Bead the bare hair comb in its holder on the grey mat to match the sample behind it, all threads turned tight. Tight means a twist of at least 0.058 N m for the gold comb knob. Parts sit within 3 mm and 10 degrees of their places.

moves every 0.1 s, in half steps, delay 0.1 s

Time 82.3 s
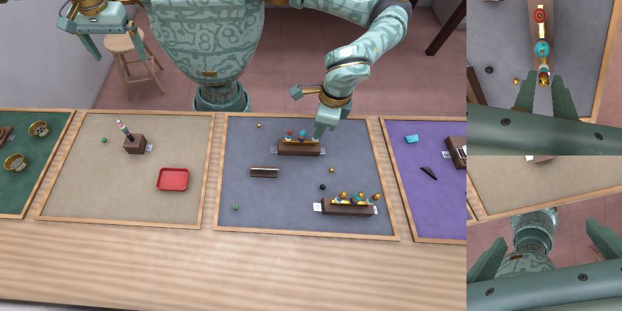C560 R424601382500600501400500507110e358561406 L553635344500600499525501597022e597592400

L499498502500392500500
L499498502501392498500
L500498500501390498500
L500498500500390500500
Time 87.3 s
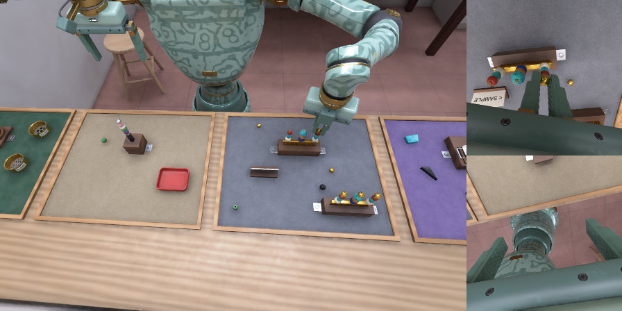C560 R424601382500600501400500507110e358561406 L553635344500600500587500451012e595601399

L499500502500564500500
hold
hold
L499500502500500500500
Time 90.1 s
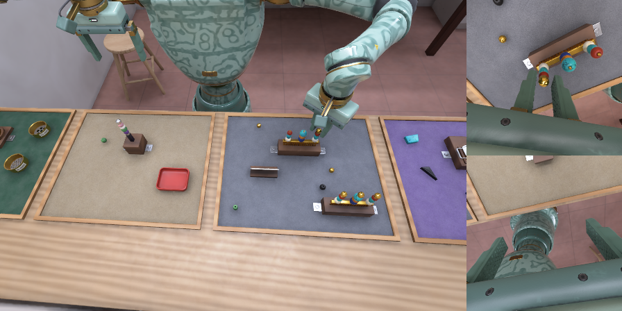C560 R424601382500600501400500507110e358561406 L553635344500600500422500562022e597587401

L500498500500390500500
L500498500501390498500
L499498502501390498500
L499498502498390499500
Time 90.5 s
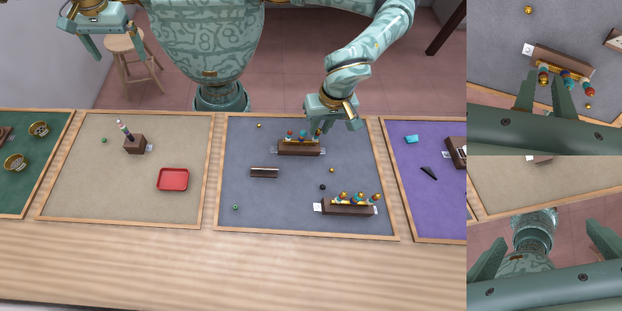C560 R424601382500600501400500507110e358561406 L553635344500600500401500484022e597584401

L500498500498392499500
L502498501498392499500
L499500502500398500500
L499500502500436500500
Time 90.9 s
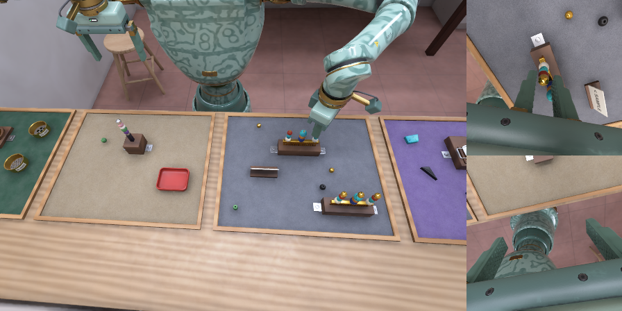C560 R424601382500600501400500507110e358561406 L553635344500600500446500416022e597581401

hold
L500498500500498500500
hold
L499498502500500500478
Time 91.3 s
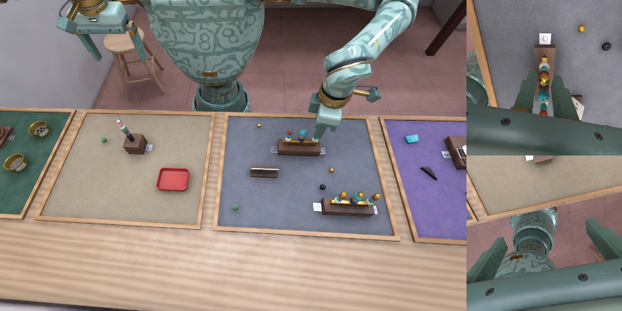C560 R424601382500600501400500507110e358561406 L553635344500600500472500404022e597580401

hold
hold
hold
L500500500500508500500
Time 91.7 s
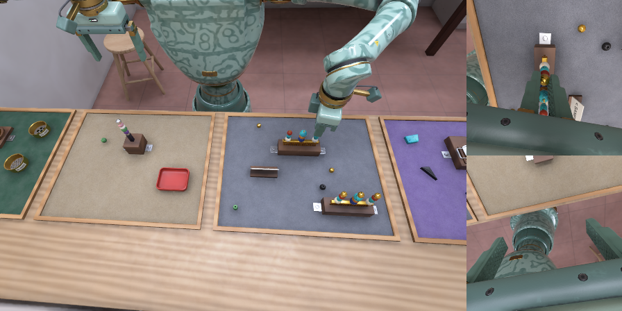C560 R424601382500600501400500507110e358561406 L553635344500600500472500404012e597580401

L500500500500546500500
L499500502500588500500
L501500503500606500500
L499500502502608501500
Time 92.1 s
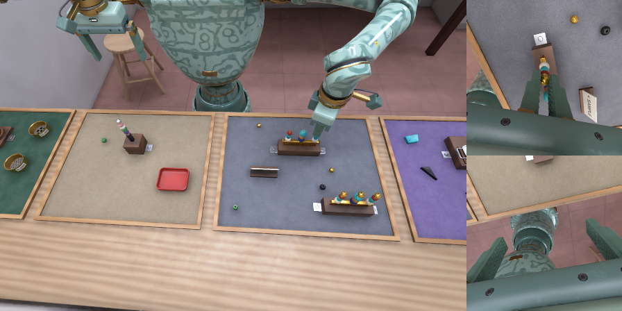C560 R424601382500600501400500507110e358561406 L553635344500600500441500420012e597581401

L500500500502610501500
L500500500502610501500
L499500502502610501500
L499500502499610502500
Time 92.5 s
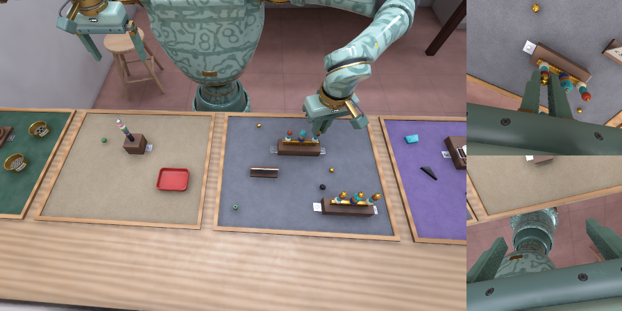C560 R424601382500600501400500507110e358561406 L553635344500600500401500490012e597585401

L499500502499608502500
L499500502502608501500
L499500502502610501500
L499500502502610501500
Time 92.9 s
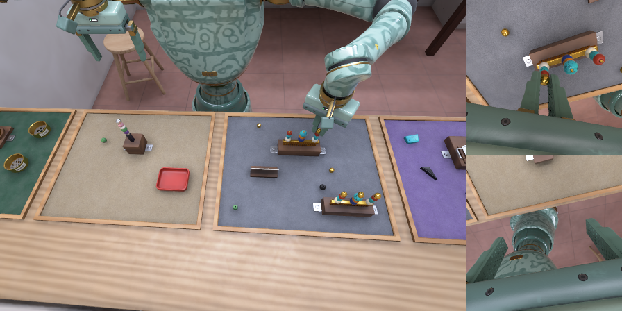C560 R424601382500600501400500507110e358561406 L553635344500600500425500567012e597588401

L499500502499610502500
L497500501499610502500
L497500501502610501500
L497500501502608501500
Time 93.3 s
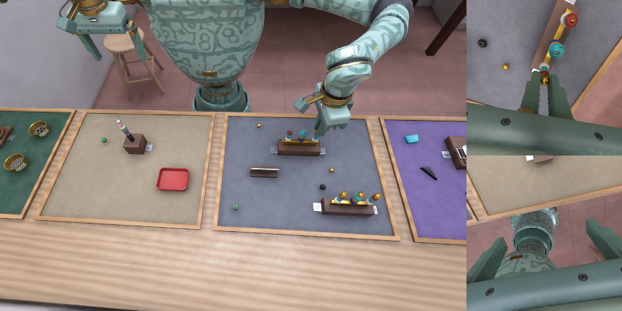C560 R424601382500600501400500507110e358561406 L553635344500600499500501600012e597592400

L499502502502608501500
L499502502499610502500e500510500
L499502502499610502500
L499500502502610501500
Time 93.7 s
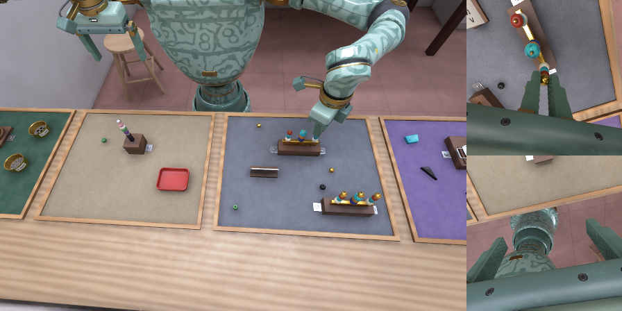C560 R424601382500600501400500507110e358561406 L553635344500600500574500568012e597595400

L499500502502610501500
L499502502500610500500
L499502502499610502500
L499502502501608503500
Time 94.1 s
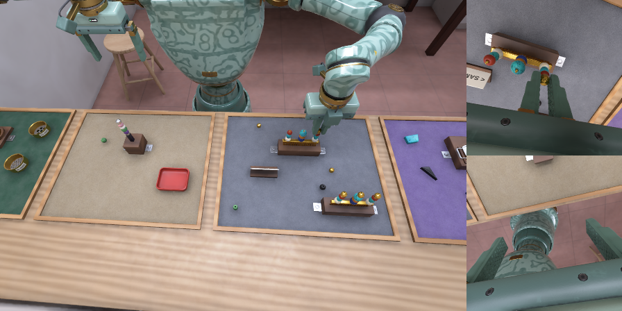C560 R424601382500600501400500507110e358561406 L553635344500600500599500490012e596598400

L500500500502610501500
L500500500502602501500
L500500500502562501500
L499500502500522500500
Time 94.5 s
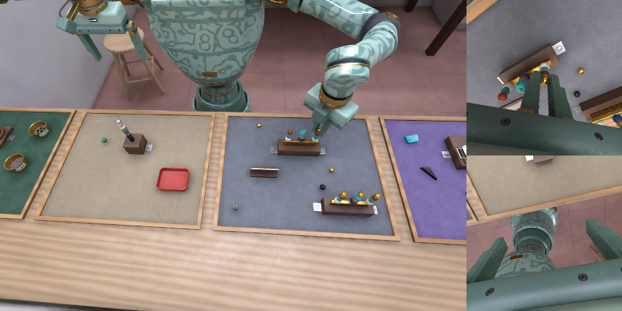C560 R424601382500600501400500507110e358561406 L553635344500600500561500421012e595602399

hold
hold
L500500500501498503510
hold
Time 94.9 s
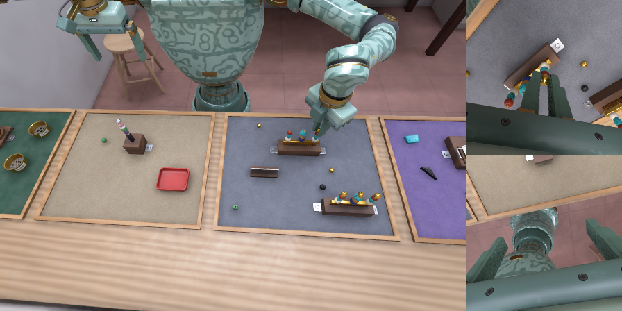C560 R424601382500600501400500507110e358561406 L553635344500600500553499415012e594603399

L501500503500492500500
L501500503499456497500
L500498500499418497500
L500498500500400500500
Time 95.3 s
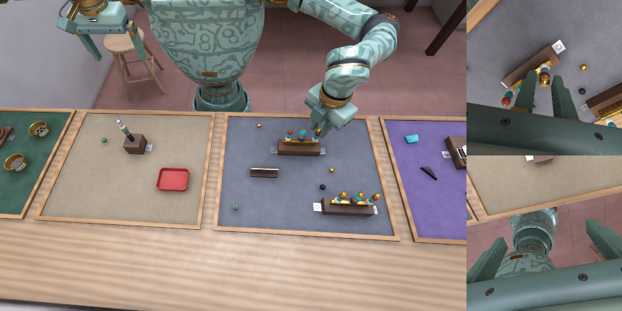C560 R424601382500600501400500507110e358561406 L553635344500600500565500424022e595602399

L499498502500396500500
L499498502500396500500
L499498502498396499500
L500500500498396499500
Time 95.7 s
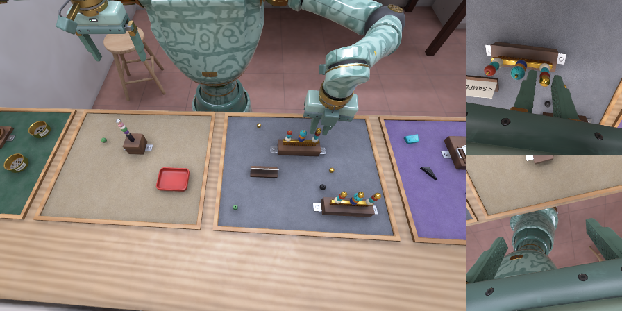C560 R424601382500600501400500507110e358561406 L553635344500600500600500491022e596597399

L500500500500396500500
L502498501500396500500
L499498502501396498500
L499498502501396498500
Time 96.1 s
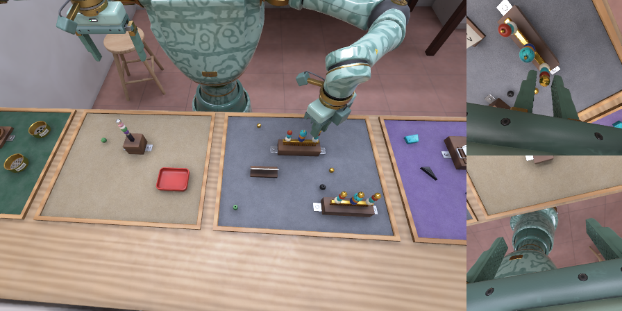C560 R424601382500600501400500507110e358561406 L553635344500600500576500565022e597594400

L499498502498396499500
L500498500498396499500
L500500500500396500500
L499500502500396500500
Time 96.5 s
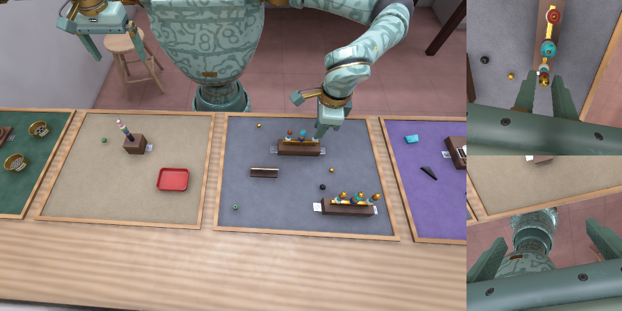C560 R424601382500600501400500507110e358561406 L553635344500600500506500600022e597590400

L499498502501396498500
L499498502500396500500
L500498500498396499500
L500498500500396500500
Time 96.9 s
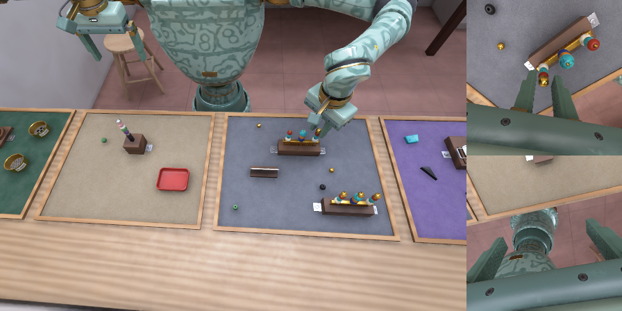C560 R424601382500600501400500507110e358561406 L553635344500600500433500574022e597587401

L499498502500398500500
L499500502500396500500
L501500503501396498500
L502498501501396498500
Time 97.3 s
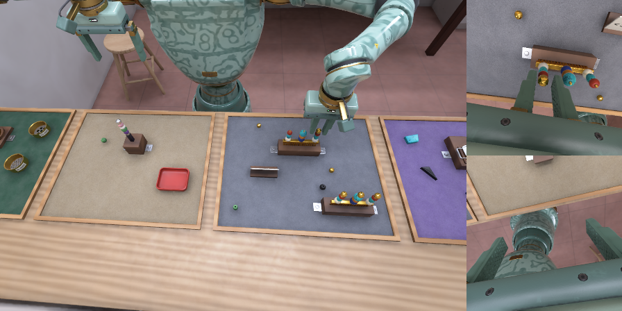C560 R424601382500600501400500507110e358561406 L553635344500600500400500505022e597584401

L500498500498396499500
L497498501498396499500
L499498502500404500500
L500498500500440500500
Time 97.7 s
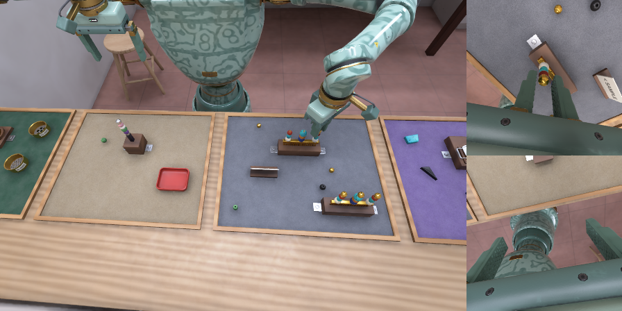C560 R424601382500600501400500507110e358561406 L553635344500600500427500432022e597581401

hold
hold
hold
L499500502500500500478
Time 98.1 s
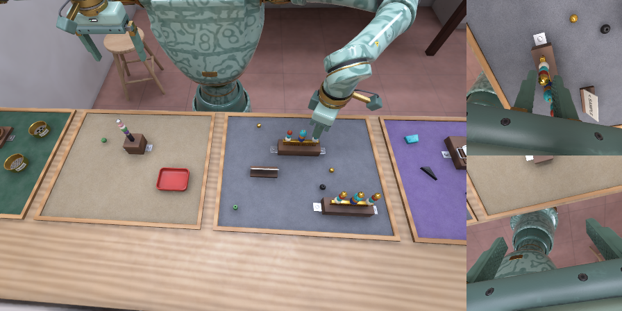C560 R424601382500600501400500507110e358561406 L553635344500600500447500415022e597581401

hold
hold
hold
L500500500500524500500
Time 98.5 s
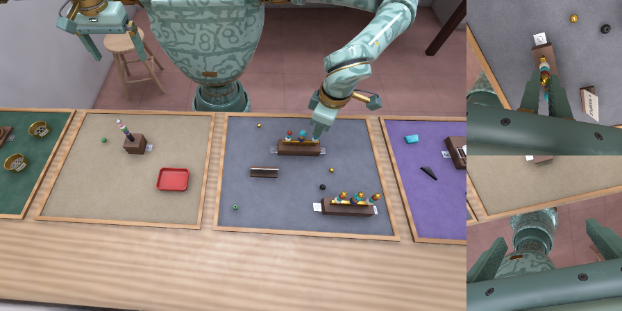C560 R424601382500600501400500507110e358561406 L553635344500600500447500415013e597581401

L500500500500568500500
L501500503500596500500
L499500502499604502500
L500500500500604500500
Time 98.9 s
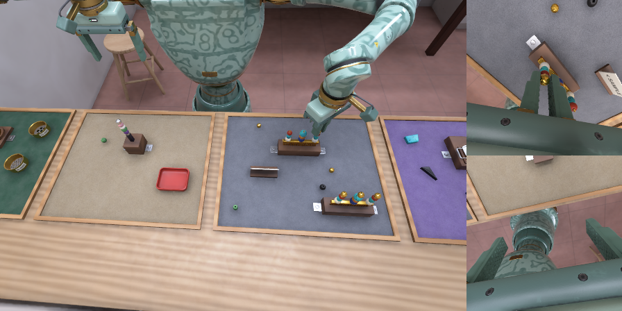C560 R424601382500600501400500507110e358561406 L553635344500600500407500463013e597583401

L500500500502604501500
L499500502502606501500
L499500502500606500500
L499500502499604502500
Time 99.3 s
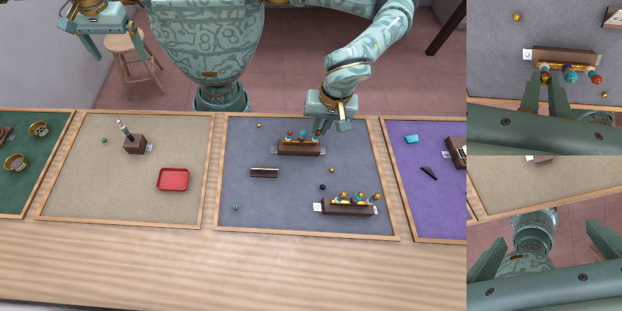C560 R424601382500600501400500507110e358561406 L553635344500600500405500532013e597586401

L499500502502604501500
L497500501502606501500
L497500501502606501500
L499500502501604503500
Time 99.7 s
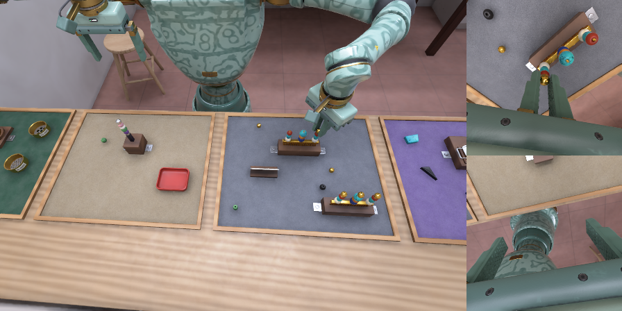C560 R424601382500600501400500507110e358561406 L553635344500600500457500590013e597589400

L499502502501604503500
L499502502502606501500
L497500503500606500500
L497500501500606500500
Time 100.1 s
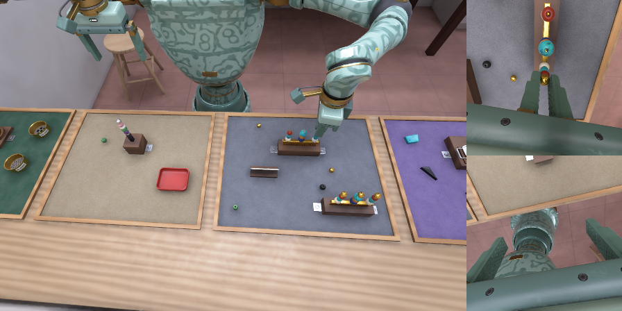C560 R424601382500600501400500507110e358561406 L553635344500600500535500594013e597592400

L499502502502606501500
L499502502502606501500
L499500502502606501500
L499500502502606501500
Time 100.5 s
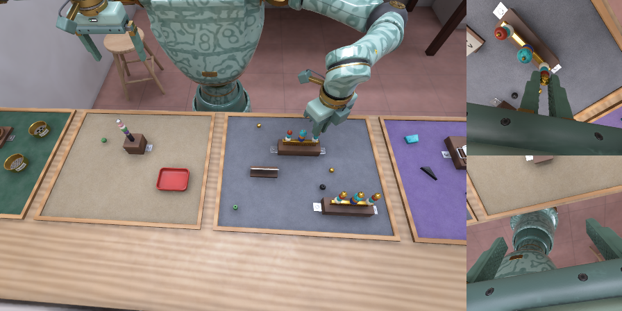C560 R424601382500600501400500507110e358561406 L553635344500600500591500540013e596596400

L499502502500604500500
L499502502499582502500
L500502500499540502500
hold
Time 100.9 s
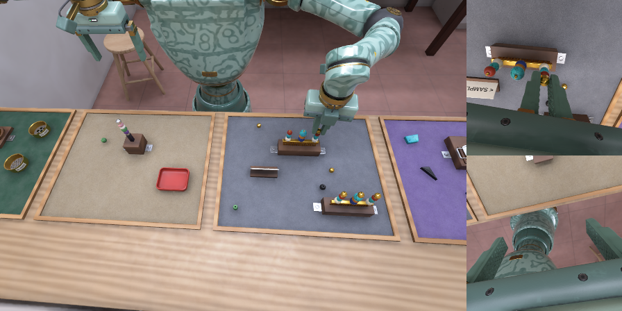C560 R424601382500600501400500507110e358561406 L553635344500600500597500476012e596600399

hold
L499500502501500498518
hold
L500500500500500500500
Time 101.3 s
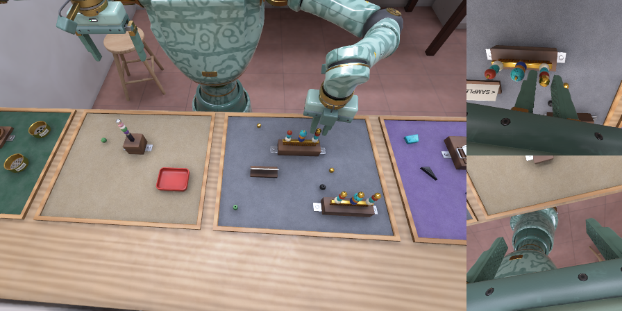C560 R424601382500600501400500507110e358561406 L553635344500600500597500475030e595600399

hold
L500496500
L500482500
L502464501500494500500
